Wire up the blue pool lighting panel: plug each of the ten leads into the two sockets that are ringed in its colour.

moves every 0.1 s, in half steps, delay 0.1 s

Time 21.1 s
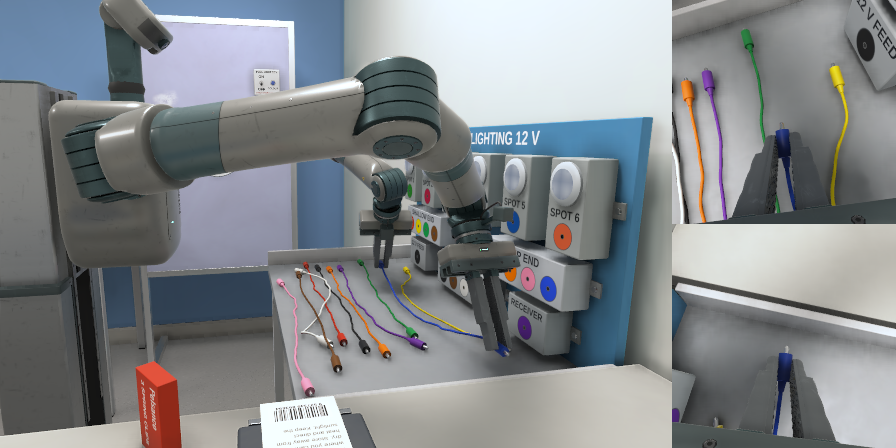C510 R567584427513587452404500474014e517490393 L531584555499586550600500502014e486496587

hold
R498486502500496498500 L500486498498504500500
R498470502500490498500 L501472494498510498500
R498446502500478498500 L506448483497518497500
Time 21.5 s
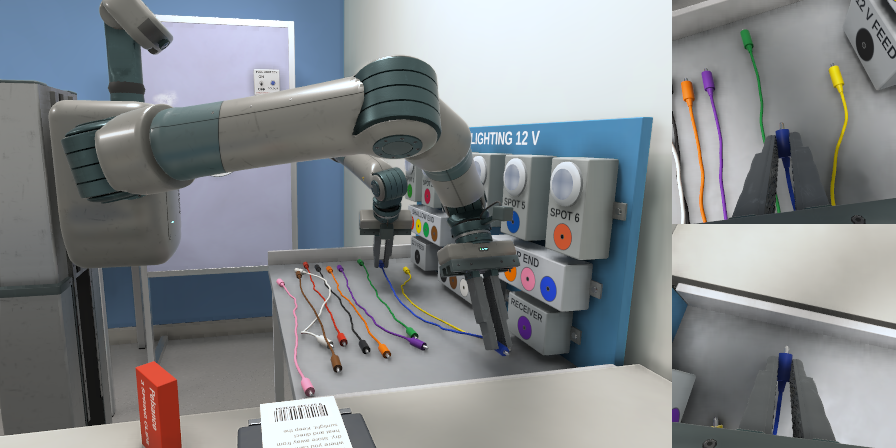C510 R567582427514587452404500472014e516489392 L531582555500587550600500500014e485495587

R498424502500470498500 L509426469497528495500
R499410504502460498500 L517412450495536495500
R499406506502456498500e472444461 L522406435495540493500
R500412508502452500500e470446461 L528410418493544492500
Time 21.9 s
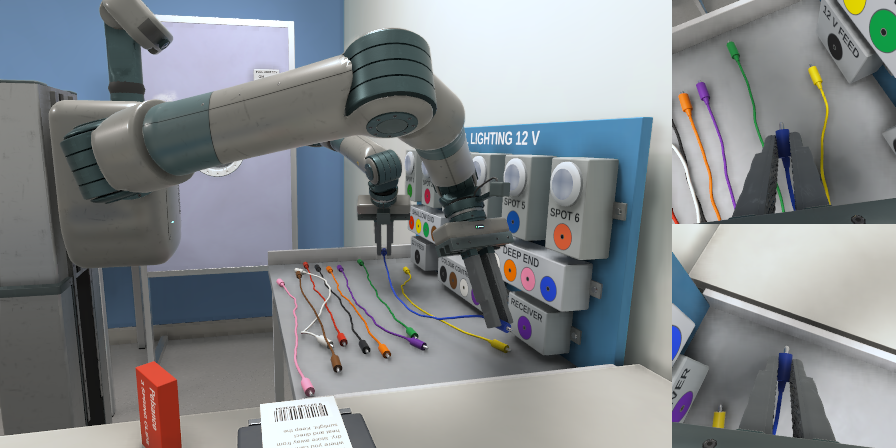C510 R567570427524587457411501454014e512481386 L533570548511588547599497483014e484487587

R500418508502452498500 L533418407493544492500
R500428508502452498500 L536428399493546492500
R500436508502452498500 L540436394493546492500
R500446508502450498500 L540444390493546492500
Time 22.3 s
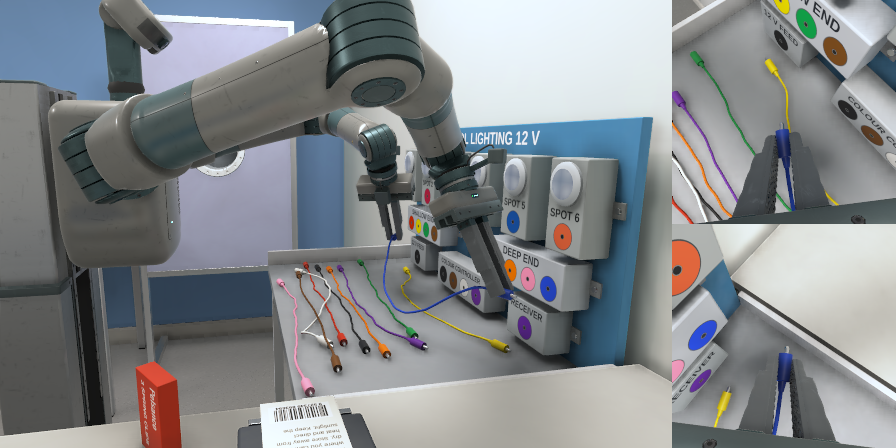C510 R567558428535587466427503432014e507474378 L539558533525588540591492460014e485480581

R502454511502450498500 L541450386493546492500
R502462511502450498500 L541454386493546492500
R502468511502452498500 L542456384494546490500
R502476511502452498500 L542456384494546490500
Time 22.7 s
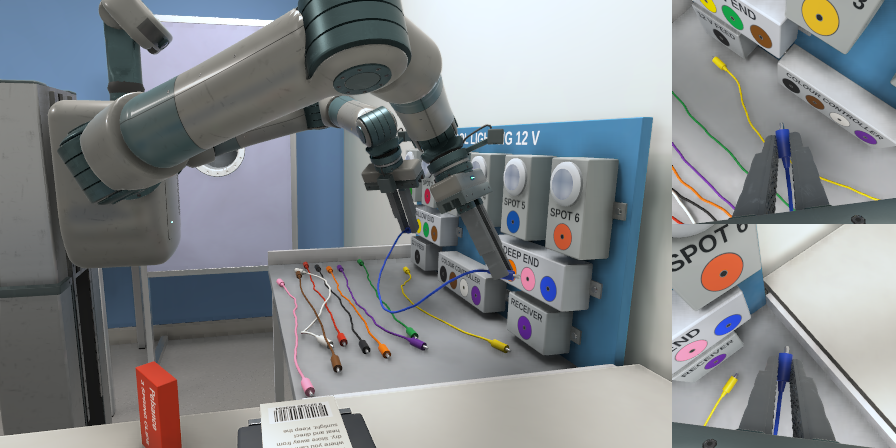C510 R568552430543587478448504415014e502473370 L546551515537588529578488438014e488477572

R500482510503452497500 L542456384494546490500e512488447
R499488512503450497500 L542456384493546492500e512492447
R500492510503450497500 L544456385493546492500e512496447
R502494511502450498500 L542456384492546492500e511500449
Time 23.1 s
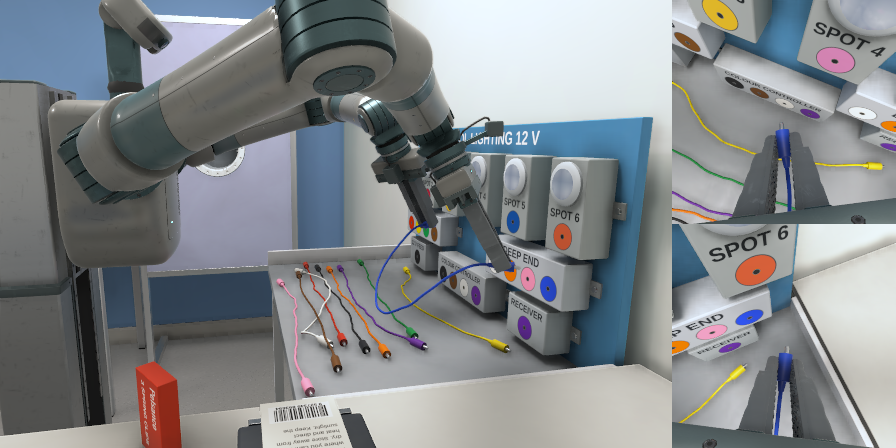C510 R568550431548587492473506404014e498474362 L554544496546587516560483422014e490475563

R502496511504450499500 L542456384492546492500
R501498513504450499500e476518462 L541456386492546492500
R502502511505452497500 L541458388494544490500
R506516511503456497500 L539466398494542490500
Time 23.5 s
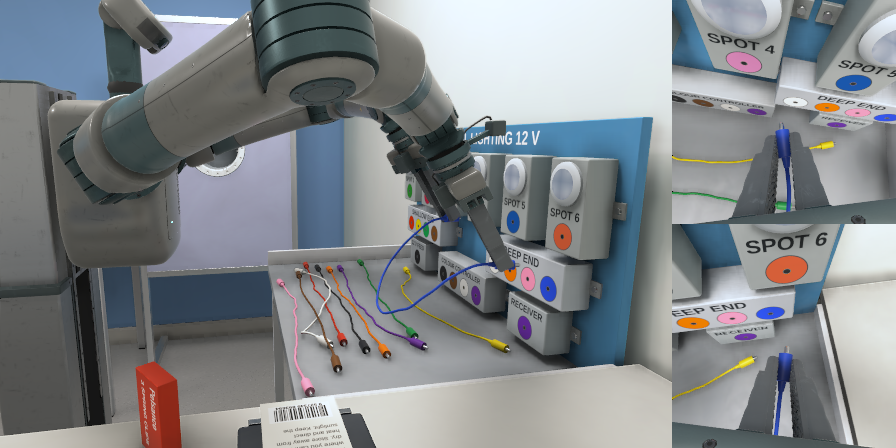C510 R569550433549587507500508400014e493477356 L561538478551586500538478410014e491475555

R512532513502462498500 L538476412495536493500
R521550515500472498500 L533494435495526495500
R525558516500482498500 L530508457497518497500
R524552513500490498500 L522516476
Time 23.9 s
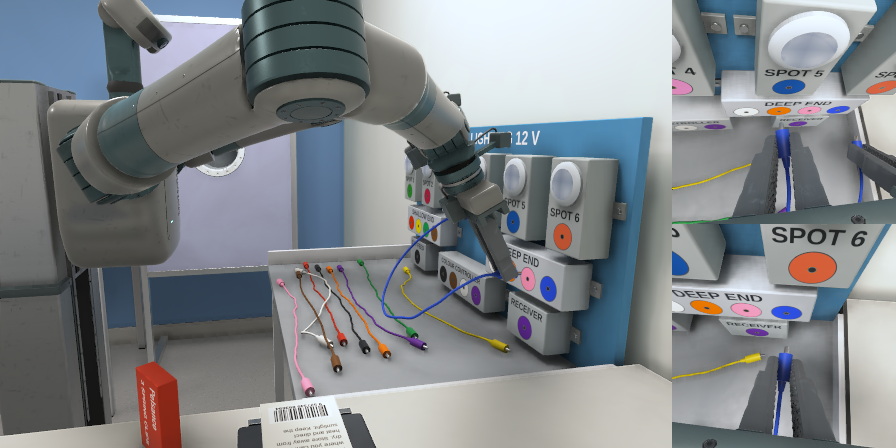C510 R572557434548586516518509402014e494482354 L567536465553584490521475406014e493477549

R516538510 L514516491498504498500
R509520506 L507510497
hold
hold
